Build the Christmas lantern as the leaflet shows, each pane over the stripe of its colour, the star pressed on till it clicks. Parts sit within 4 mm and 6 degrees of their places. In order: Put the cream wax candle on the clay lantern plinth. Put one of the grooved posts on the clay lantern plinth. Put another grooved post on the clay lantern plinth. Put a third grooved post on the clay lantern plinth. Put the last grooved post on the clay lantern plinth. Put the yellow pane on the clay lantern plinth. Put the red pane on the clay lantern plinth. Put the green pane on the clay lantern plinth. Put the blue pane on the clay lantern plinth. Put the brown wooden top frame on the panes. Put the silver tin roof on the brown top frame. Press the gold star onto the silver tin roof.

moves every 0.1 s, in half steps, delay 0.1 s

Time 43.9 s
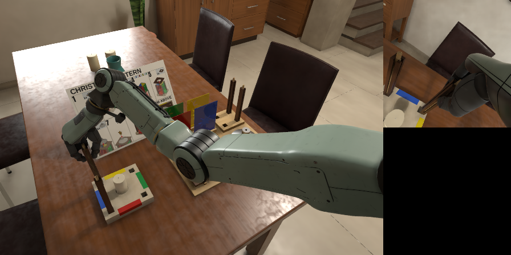C544 R417656377498600498413498451003t522540648i522571650m508554576r487552567e505611339

hold
hold
hold
R499502498
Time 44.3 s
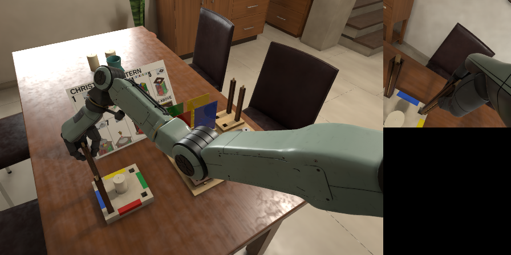C544 R417655377499600496413497452003t520540648i522571650m508554576r487552567e504610340

R501504497500502500500
R503504496
R501506497500502500500
R501506497
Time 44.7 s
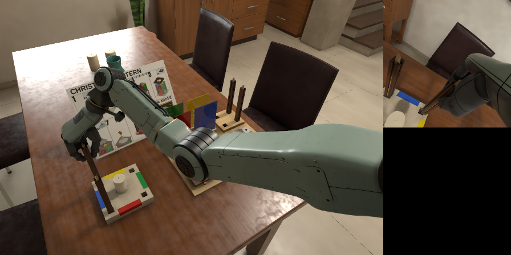C544 R417656376499600496412497452003t520540648i522571650m508554576r487552567e505611340

R501506497
hold
hold
hold
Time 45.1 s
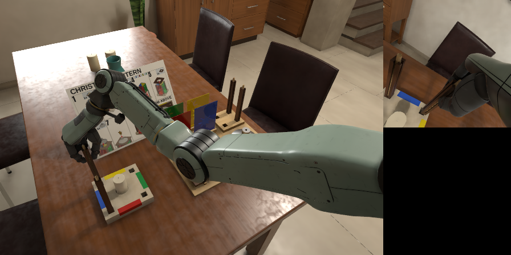C544 R417657376499600496412497453003t520540648i522571650m508554576r487552567e505611339

R502500499500504500500
R503500496500508500500
R504498494500508500500
R503498496500508500500
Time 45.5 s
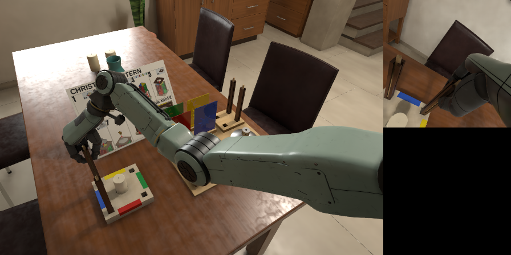C544 R418657375499600496410497456003t520540648i522571650m508554576r487552567e506613338

hold
R500500500
hold
hold
R502502499500502500500
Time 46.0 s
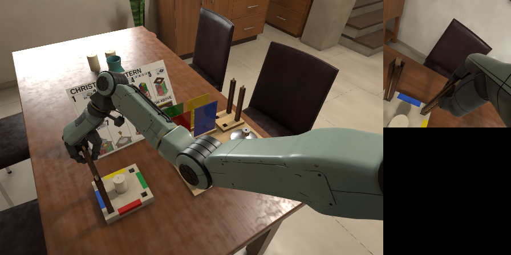C544 R418657375499600496409498459003t520540648i522571650m508554576r487552567e507614337

R502506499500504500500
R500510500
R500512500
R498516501
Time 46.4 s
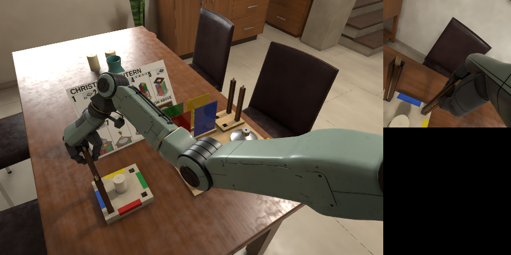C544 R418659375499600496408498460003t520540648i522571650m508554576r487552567e507615337

R497518504497500499500
R497518508495500498500
R496516509494500496500t503523492
R498510505
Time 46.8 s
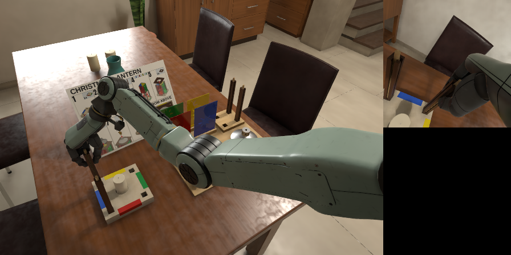C544 R418662376500600494408498460003t520540648i522571650m508554576r487552567e506613338

hold
hold
hold
R500502500t502517494i502484494
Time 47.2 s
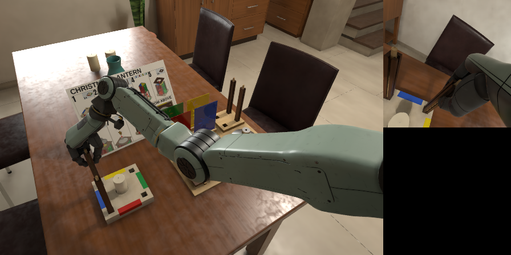C544 R417663376501600492408498460003t520540648i522571650m508554576r487552567e505611339

R500500500t501506498i501494498
Rt500499500i501500500
R501498497i500501500
R501496497
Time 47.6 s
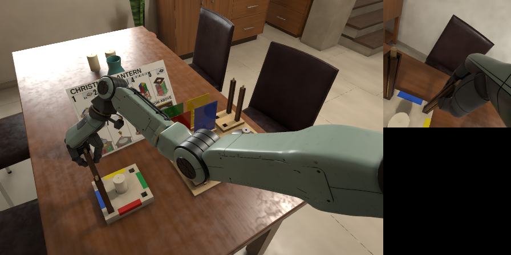C544 R417663377501600492408498460006t520538648i522572650m508554576r487552567e505611339

R500492500t500499500i499500500
R498476501t500497500i500502500
R500454500t500493500i499507500m500499503r500499503
R502420499m500500505r500497507
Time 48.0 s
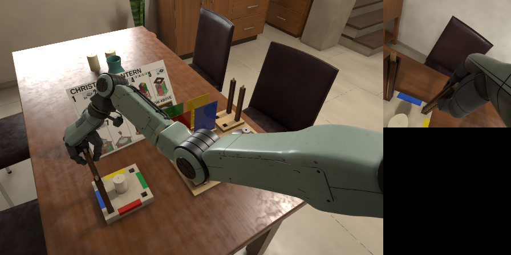C544 R417661376501600492408498460008t520537649i522574650m508554576r487552567e505611339

R504394503t500497500m500499509r500497508
R515392513500504500500r500498508
R534412528499512498500m500501504
R565444550499520498500m500500503r500500503
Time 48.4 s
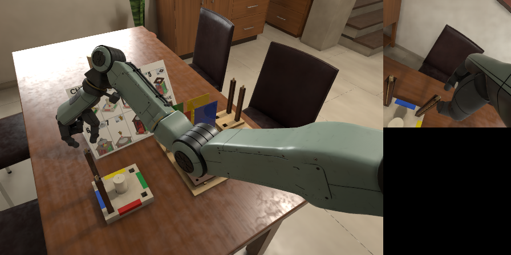C544 R419638378500600493407498463016t520532649i521581650m508552585r487548577e504608341

R592472572501528497500m500500503
R604492582501532497500r500500501
R606500583499532498500m500500502
R606506581501532497500
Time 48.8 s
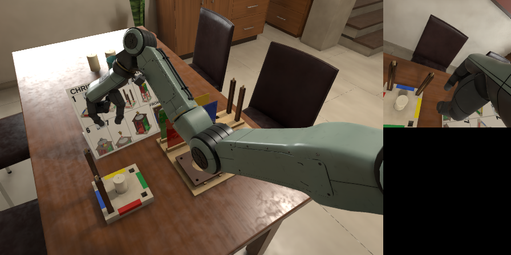C544 R439632394500600494401499483016t520532649i521581650m508553588r487548579e514612346

R604506582501534497500i499500500
R604504582501534497500
R604506582501532497500
R604506582504532498500
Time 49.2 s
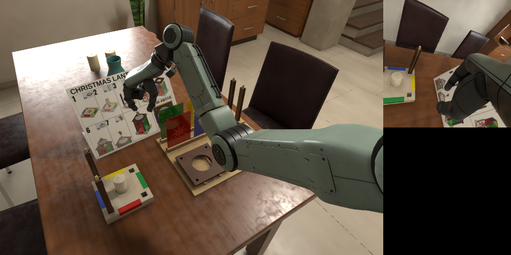C544 R462633412499600494400500509016t520532649i520581650m508552589r487548580e527617351

R604504582504532498500
R603504581503532496500
R604504582503534496500
R604504582504534498500
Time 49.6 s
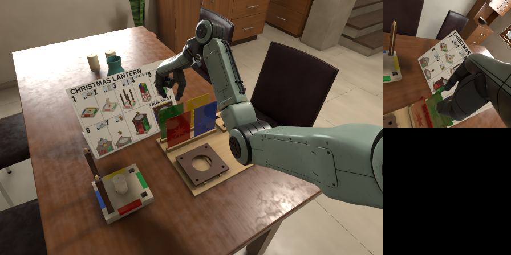C544 R484634431499600496406500533016t520532649i520581650m508552589r487548580e539617355

R604504582504532498500
R603504581504532498500
R603504581504532498500
R603504581504534498500
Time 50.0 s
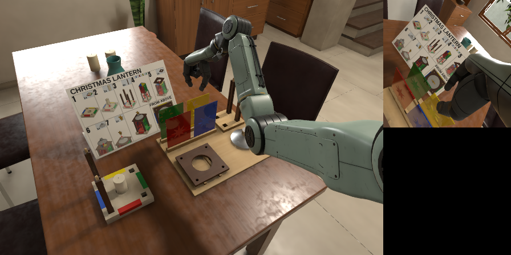C544 R507636449499600497417500556016t520532649i520581650m508552589r487548580e549615361

R604502582503534496500
R601504581503532496500
R601504581504532498500
R597506577504532498500
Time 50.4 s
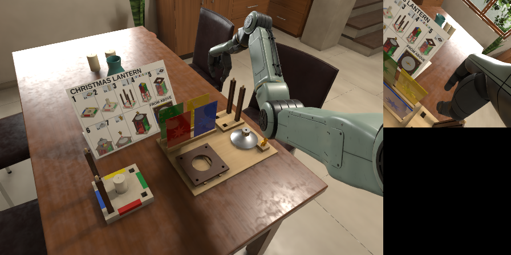C544 R527636465499600498431501572016t520532649i520581650m508552589r487548580e558608367

R586508569504528498500
R557516547504518498500
R528524524504510498500
R507518510
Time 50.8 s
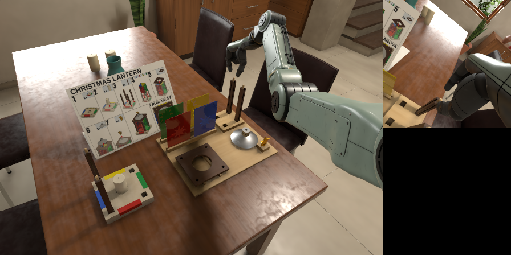C544 R546639480500600498447501585016t520532649i520581650m508552589r487548580e565599373

R501506502
hold
hold
R500518500
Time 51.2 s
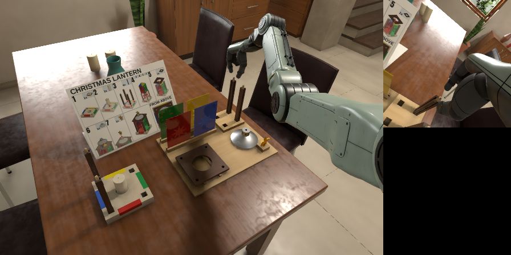C544 R547641481500600500448500586016t520532649i520581650m508552589r487548580e565599373

R497538499
R498552496
R499554498t499501500i500498500
R502544499t500505500i501495500
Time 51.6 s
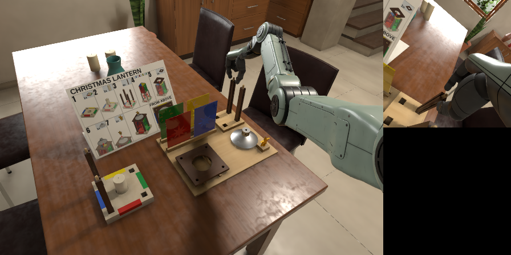C544 R547650481500600500448500585016t520532649i520581650m508552589r487548580e565601372

R500528500i501494500
R500514500t500504500i501494500
Rt499504500i500495500
Ri500495500
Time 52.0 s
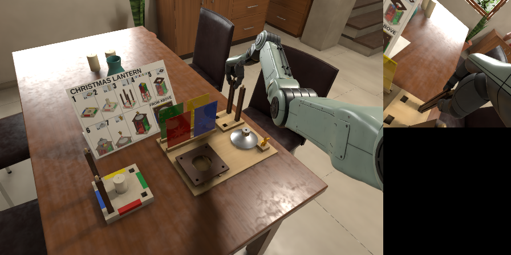C544 R547655481500600500448500585007t520537649i521574650m508553589r487548580e565602372

Rt500504500i501494500
Rt501507498i501492497m500500499r500500499
R499498498t502517495i503484494m500500496r500500497
R500492500t503524491i504478490r500500496
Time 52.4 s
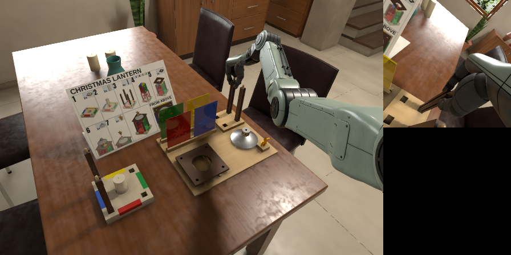C544 R547655481500600500448500586004t519538649i521571650m508553588r487548579e565602372

R500476500i504478491m500500496r500500496
R501460497t503524492i504477491m500500496r500500497
R498440483m500500496r500500497
R493428468m500500496r500500497
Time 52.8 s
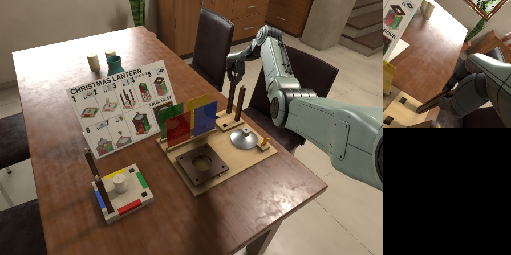C544 R547649480500600500448500586002t519540648i523571650m508553583r487548574e565602371

R488444450m500500496r500501497
R487470437t504522492m500500497r500501497
R485486429498502501500m500501497r500501497
R475490423
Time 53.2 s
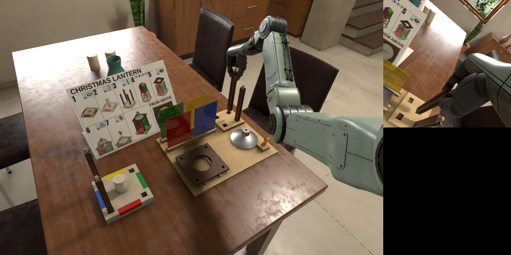C544 R544638468500600501449499586002t519540648i523571650m508553578r487549570e564610366

R458494411m500501498r500501498
R443496403497500499500
R428494404497502499500t505522492r500502499
R413494407
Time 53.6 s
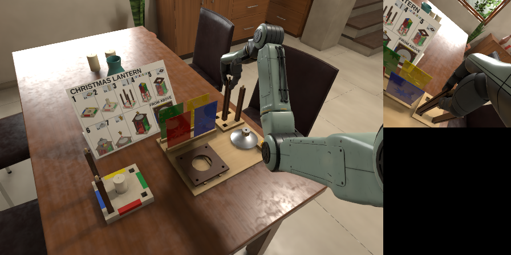C544 R535636449500600502450498586003t519541648i523571650m508554576r487550568e560624353

R405494413497500499500
R401494418497502499500
R397494424
R394494428
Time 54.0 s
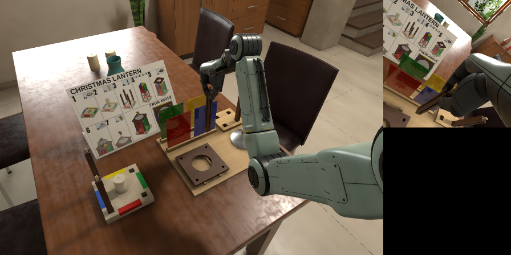C544 R514635430500600502451499587003t520540648i523571650m508554576r487552567e551632342

R392492431500502500500
R391492434
R387492436
R386494438
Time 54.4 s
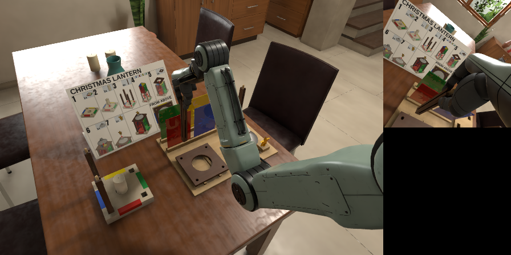C544 R490633415501600502452499588003t520540648i523571650m508554576r487552567e540634334

R388492442498502501500
R389492444
R387494445500502500500
R390504445
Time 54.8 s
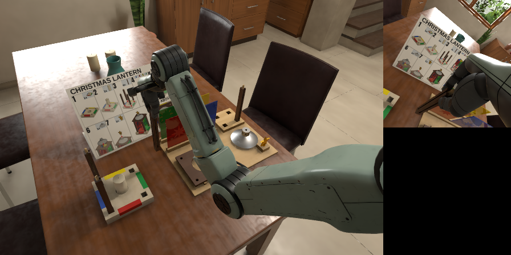C544 R465632402501600501454499589003t520540648i523571650m508554576r487552567e527632329

R399522450
R420540462501500502500t505522492
R453554479
R482556491
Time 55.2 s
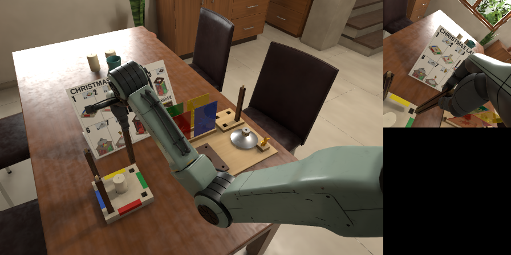C544 R445638392501600502454499589003t520540648i523571650m508554576r487552567e517630323

R498544496
R502528499
R503514501
hold
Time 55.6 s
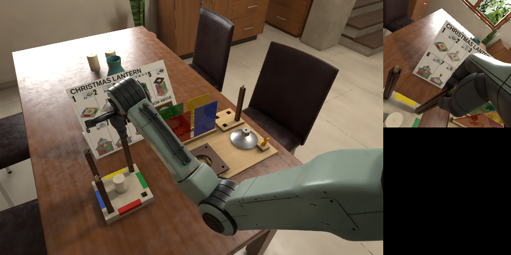C544 R444646391501600502454499589003t521540648i523571650m508554576r487552567e519633320

R501500502
hold
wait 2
R499498503
R496500506
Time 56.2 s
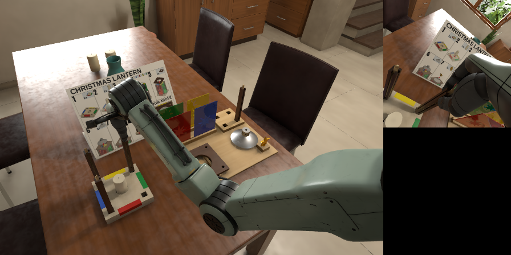C544 R444646391500600502454499589003t521540648i523571650m508554576r487552567e520633320

hold
R499502503
R500508500
R500512500
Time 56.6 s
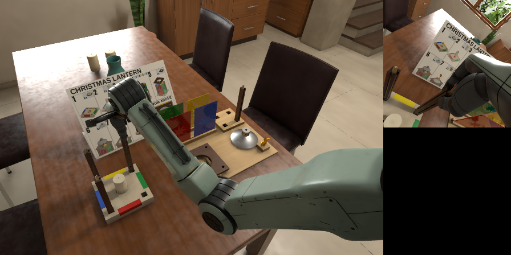C544 R444647392500600502454499589003t521540648i523571650m508554576r487552567e519633320

hold
hold
hold
R502504499
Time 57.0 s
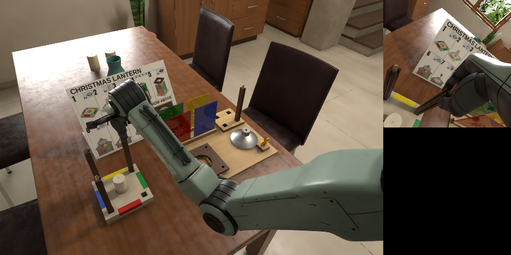C544 R444648392500600502454499589003t521540648i523571650m508554576r487552567e520633320

R502510499500498500500
R502516499
R500518500t505522492
R502524499503500501500
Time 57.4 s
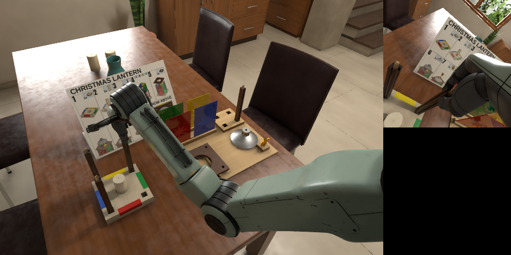C544 R444651392500600502453499588003t521540648i523571650m508554576r487552567e521634319

R503528496
R503520496
hold
R500506500
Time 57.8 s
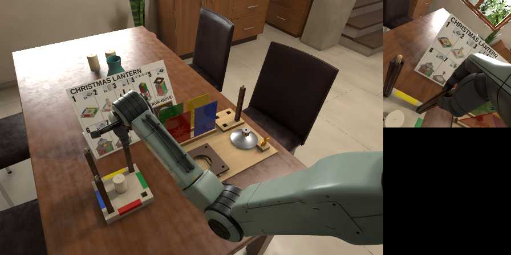C544 R444655392500600503453497588003t521540648i523571650m508554576r487552567e523636317

hold
Rt503517494i501482493
R500502500t501506498i500494498
R500500500t501500500i501500500
Rt501500500i501501500
Rt501500500
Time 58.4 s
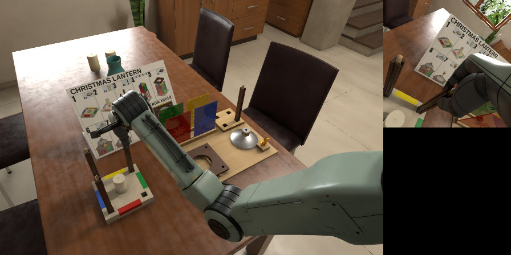C544 R444655392500600503453497588005t521539648i523573651m508554576r487552567e523636317

R502498499t500499500i500501500
R500492500500498500500t500497500i500502500
R500478500t500493500i499507500m500499504r500499503
R501458502500500500500t499494500i498507500m500498508r500499506
R504430503500502500500m500498509r500499506
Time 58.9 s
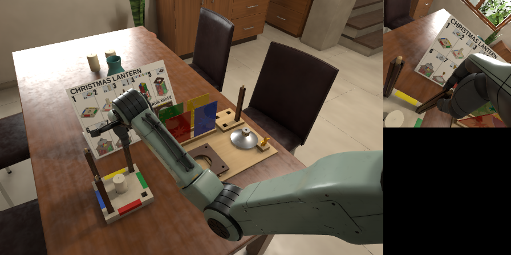C544 R444653392500600503452497588011t521535648i522576650m508554577r487551568e522635318

R510412506500504500500t499499500m500500507r500499506
R533420521500512500500m500501506r500499505
R560440539499524498500m500500503r500498505
R584468556497532499500m499500502
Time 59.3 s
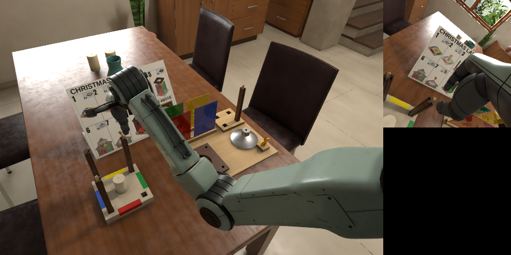C544 R447636394500600504457497590016t520531648i521581651m508552587r487550576e518631323

R600490566498538501500
R604500569500542500500m500500501
R604504569499542498500
R604508569499540498500
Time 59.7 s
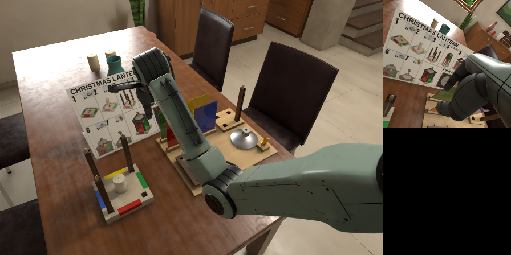C544 R467632408500600503483497599016t520531648i521581651m508552589r487548579e522630329

R605506571500540500500
R606506570500542500500
R606506568499542498500
R604506569501540497500
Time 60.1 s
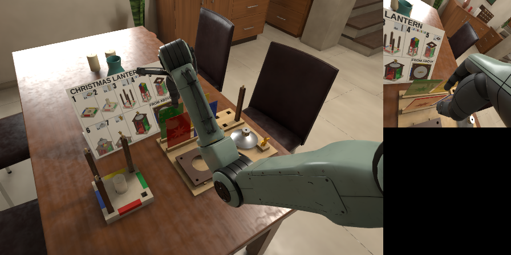C544 R490634423500600501514499599016t520531648i521581651m508552589r487548579e529629336

R604506569502540499500
R604506569500542500500
R604506569499542498500
R604506569501540497500
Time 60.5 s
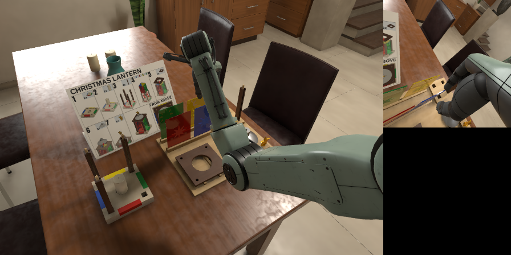C544 R513635438500600500544500590016t520531648i521581651m508552589r487548579e535625345

R604506569502540499500
R604504569502542499500
R604504569500540500500
R597508565500538500500
